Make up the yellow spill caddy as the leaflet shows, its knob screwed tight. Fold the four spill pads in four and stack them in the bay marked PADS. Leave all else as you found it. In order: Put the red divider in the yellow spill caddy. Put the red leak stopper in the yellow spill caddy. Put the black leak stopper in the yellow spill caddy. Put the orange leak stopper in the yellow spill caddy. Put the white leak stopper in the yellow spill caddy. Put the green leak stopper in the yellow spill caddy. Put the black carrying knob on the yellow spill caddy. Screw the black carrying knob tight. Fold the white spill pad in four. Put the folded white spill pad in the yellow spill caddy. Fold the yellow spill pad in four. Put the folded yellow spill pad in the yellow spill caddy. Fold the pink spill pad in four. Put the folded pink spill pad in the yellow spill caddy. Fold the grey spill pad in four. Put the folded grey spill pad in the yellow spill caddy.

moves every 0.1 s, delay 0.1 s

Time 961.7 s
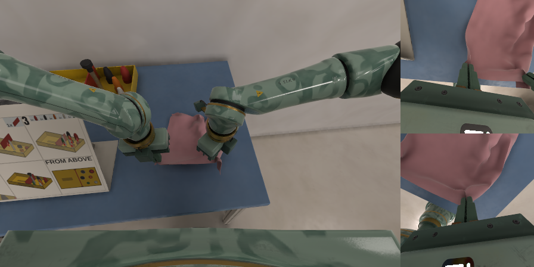C558 R507621312493600501566504575002e580543308 L467621307507600503600493506002e398533303 E500557

R502465500501500501500 L502465500
R502465499 L502465501501501500500
R502464499 L503464501501501500500
R502464500501500501500 L502464500501501500500
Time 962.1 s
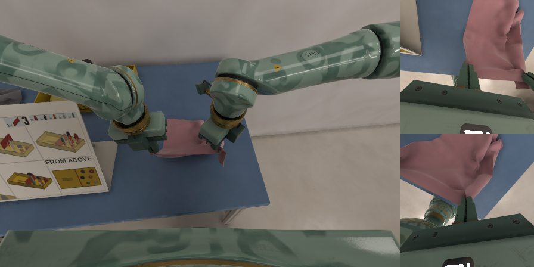C558 R508606312491600503567504574002e583534308 L467606308508600505600492505002e397522301 E500557

R502465499 L502464500502500499500
R502465499 L502464500
R502465499500501501500 L502465500501501500500
R502466500501501501500 L501466501501501500500
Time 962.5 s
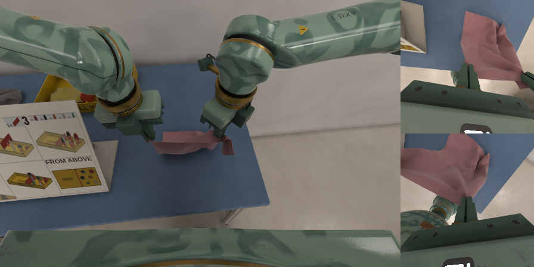C558 R509590311490599504567503574002e586525306 L468590308509599507599491505002e395512297 E500557

R502467499 L502467500
R501468497500500501500 L502467498501501500500
R501469497 L501469497501501500500
R501471497501500501500 L501471497501500499500e499483488
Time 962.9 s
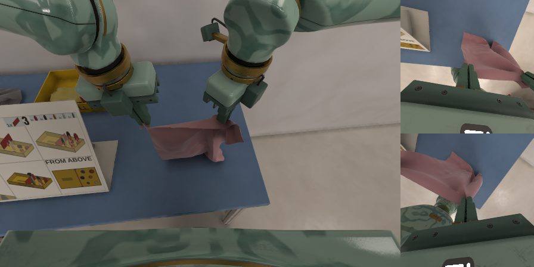C558 R509576311488599505567504574002e588517303 L469575308509599509600491503002e394504292 E500557

R501473497 L501473498501500499500e499484488
R501475496500501501500e502484493 L501474498
R501476496 L501476497501501500500
R501480497 L501480497
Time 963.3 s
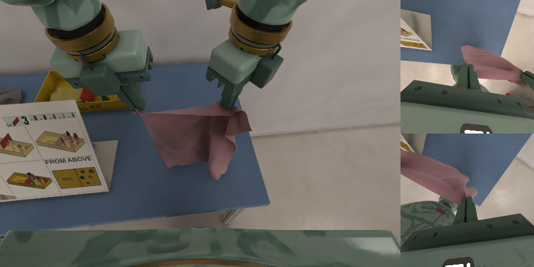C558 R510563309487599506568504573002e589510300 L469563306510599510599489502002e393497287 E500557

R501488498 L501488498
L500496500
hold
hold
